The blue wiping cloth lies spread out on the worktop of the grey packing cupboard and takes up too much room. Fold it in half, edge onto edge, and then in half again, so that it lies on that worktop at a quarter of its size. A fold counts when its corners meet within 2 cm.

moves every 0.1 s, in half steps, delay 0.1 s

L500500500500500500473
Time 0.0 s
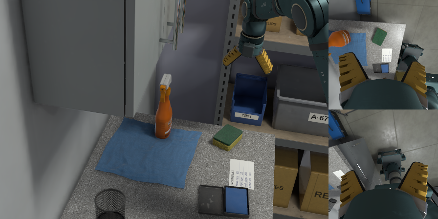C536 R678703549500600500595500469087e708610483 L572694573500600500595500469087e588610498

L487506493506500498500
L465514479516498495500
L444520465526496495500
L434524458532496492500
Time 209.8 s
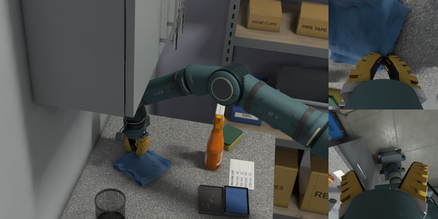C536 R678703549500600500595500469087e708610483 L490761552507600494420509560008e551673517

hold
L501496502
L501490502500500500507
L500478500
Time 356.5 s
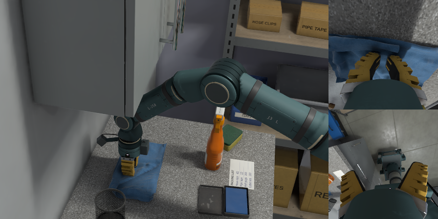C536 R678703549500600500595500469087e708610483 L486761531502600500518500598015e543661499

L520502497
L529502495
L531502494
L528502493
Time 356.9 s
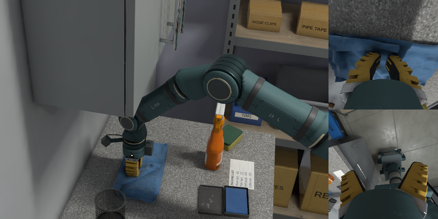C536 R678703549500600500595500469087e708610483 L490761531502600500518500598014e544658499

L522502495
hold
L504502499
hold
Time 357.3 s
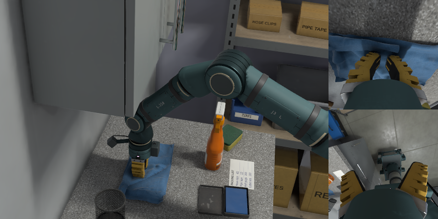C536 R678703549500600500595500469087e708610483 L494761530503600500518500598014e546654499

hold
L500500500
L497500500501500502500
L493498501
L491498502501500504500
L491498502
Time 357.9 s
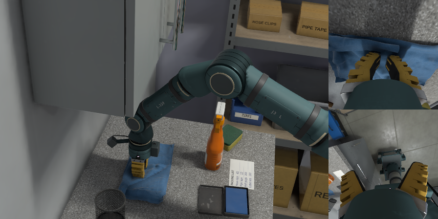C536 R678703549500600500595500469087e708610483 L494761530502600500518499598014e546654499

L491496502501500504500
L488494501499500506500
L488492501501500507500
L487490503501500507500
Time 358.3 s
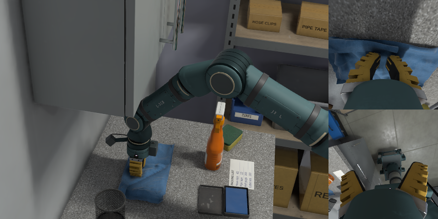C536 R678703549500600500595500469087e708610483 L492760530499600500518500598015e546654500

L485490504502500506500
L485490504502500506500
L484492502502500506500
L487494503
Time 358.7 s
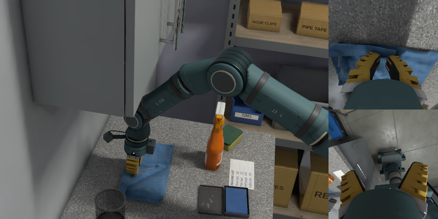C536 R678703549500600500595500469087e708610483 L489758531494600501518500598015e546653500

L490498503
hold
hold
L499500498
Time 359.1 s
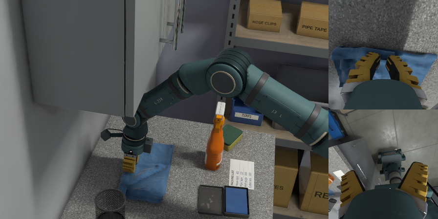C536 R678703549500600500595500469087e708610483 L487758531493600502518500598015e546654500

hold
hold
hold
L498502501
L494504502
